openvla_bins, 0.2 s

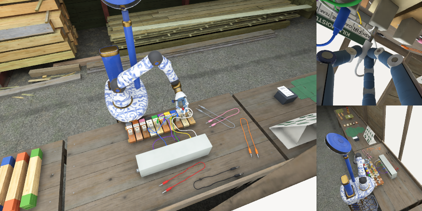R 205 37 1219, 29 92 -28, 95 -25 17, 6, tips 0 -22 146, 6 1 147, -4 2 145. Base. Camera 1092, -3 -64 -77

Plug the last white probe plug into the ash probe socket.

128 128 129 128 128 128 19 128 128 128 128 128 128 128 128 128 128 128 128
